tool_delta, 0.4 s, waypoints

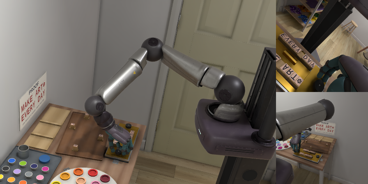R 60 970 1170, 0 100 -1, 100 0 -1, 29, tips 15 25 124, 23 69 125, 6 69 126, -10 40 66, -21 39 59. Base. Camera 1005, 7 51 86, 99 -14 0

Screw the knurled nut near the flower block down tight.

R498500496499500379500t500500500i501500501m500499500r500500500l500500500 B499500500
